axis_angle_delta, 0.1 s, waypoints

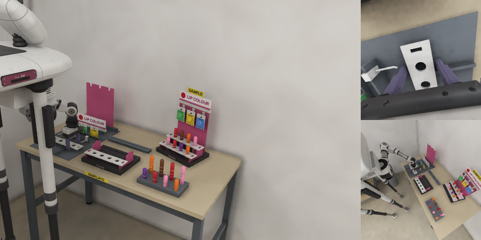R 573 144 21, 1 0 -100, -100 0 -1, 67. Base. Camera -721 -1113 948, 84 38 -39, 44 -89 8

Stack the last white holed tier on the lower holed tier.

position: 0.0 0.0 -0.1; rotation: -0.86 0.45 0.25 0.6; gripper: 2.1
base: 0.0 0.1 0.0
